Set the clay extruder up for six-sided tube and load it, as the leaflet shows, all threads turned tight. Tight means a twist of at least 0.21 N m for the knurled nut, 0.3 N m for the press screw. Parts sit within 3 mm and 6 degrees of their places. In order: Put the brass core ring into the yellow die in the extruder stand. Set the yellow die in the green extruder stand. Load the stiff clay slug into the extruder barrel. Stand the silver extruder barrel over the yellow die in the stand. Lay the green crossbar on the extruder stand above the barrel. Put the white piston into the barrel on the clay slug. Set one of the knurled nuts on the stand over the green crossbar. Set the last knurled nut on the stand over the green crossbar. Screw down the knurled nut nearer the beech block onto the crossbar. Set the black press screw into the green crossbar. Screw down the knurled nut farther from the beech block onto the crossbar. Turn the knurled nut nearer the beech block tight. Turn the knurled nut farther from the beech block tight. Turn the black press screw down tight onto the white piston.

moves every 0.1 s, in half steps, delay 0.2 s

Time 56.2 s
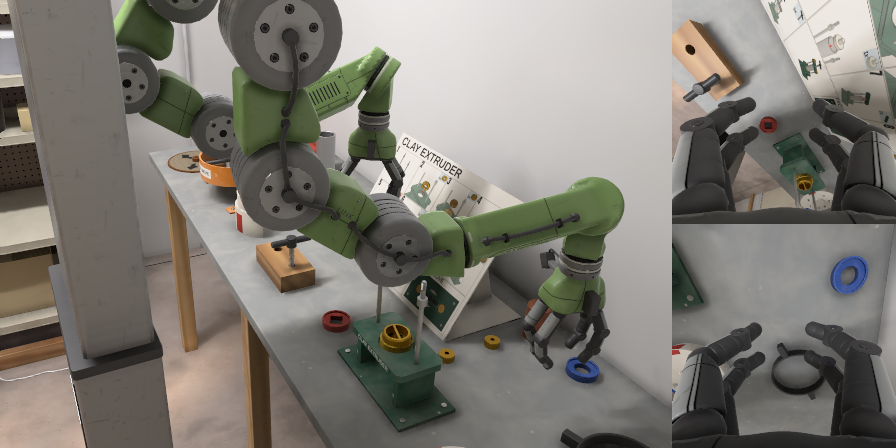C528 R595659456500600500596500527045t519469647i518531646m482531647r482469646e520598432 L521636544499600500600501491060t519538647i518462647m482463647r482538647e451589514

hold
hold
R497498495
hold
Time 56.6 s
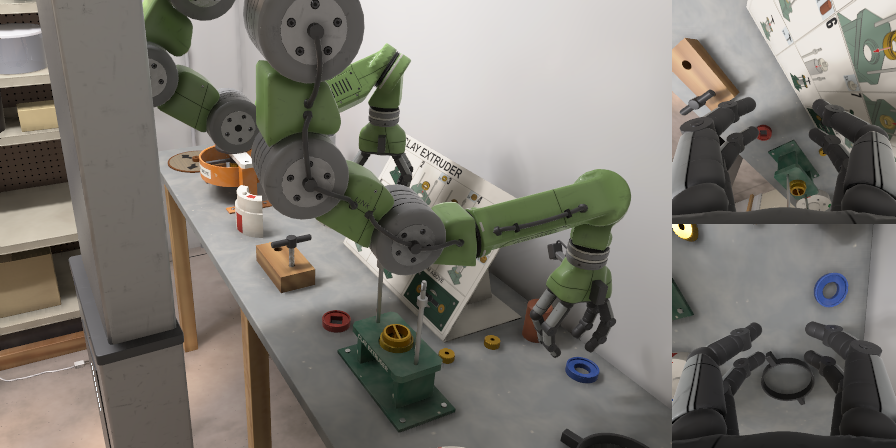C528 R598659461500600500596500527045t519469647i518531646m482531647r482469646e523598437 L524636550499600499600501491060t519538647i518462647m482463647r482538647e455589519

hold
L503502505
hold
hold
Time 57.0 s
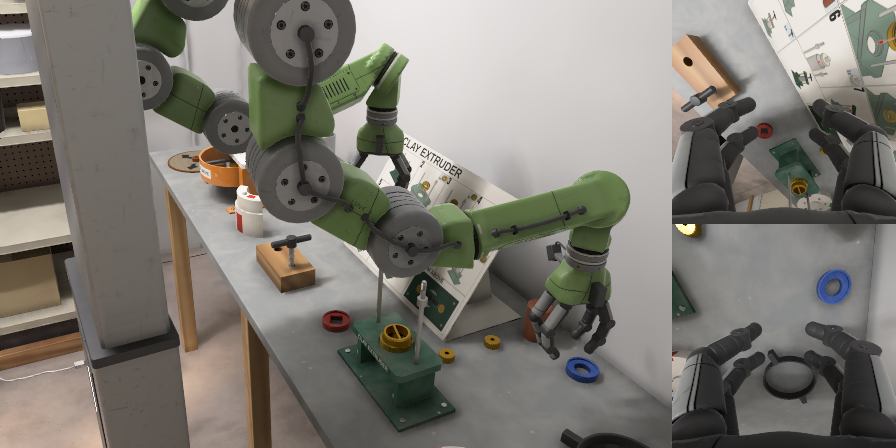C528 R598659460500600500596500527045t519469647i518531646m482531647r482469646e524598437 L524635548500600500600500491060t519538647i518462647m482463647r482538647e455589519

hold
R498484517
R500472541
R503460561
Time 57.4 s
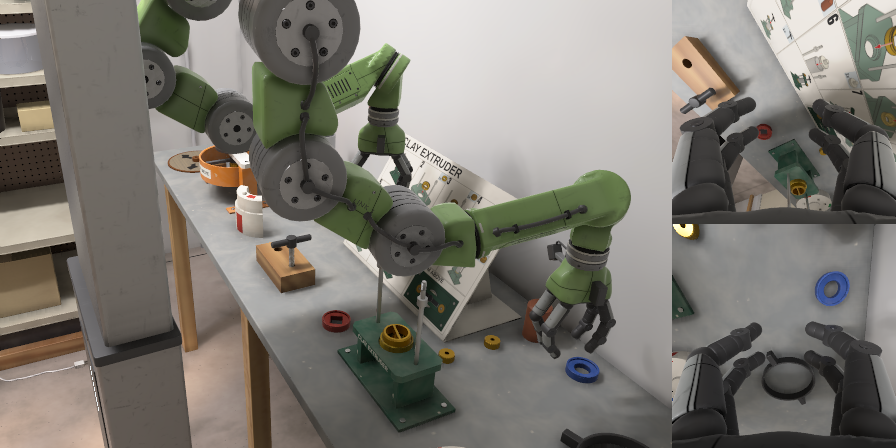C528 R598659460500600500596500527045t519469647i518531646m482531647r482469646e524598437 L524636549500600500600500491060t519538647i518462647m482463647r482538647e455589519

R504456573
R504454580
R501456582
R501462584
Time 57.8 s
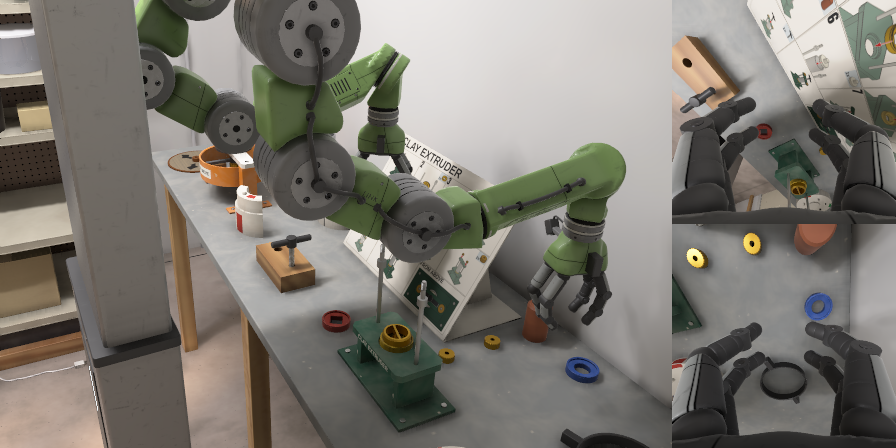C528 R599651472500600500596500527045t519469647i518531646m482531647r482469646e528595443 L524636549499600500600501491060t519538647i518462647m482463647r482538647e455589519

R502470586
R502488580
R504510571
R502536549
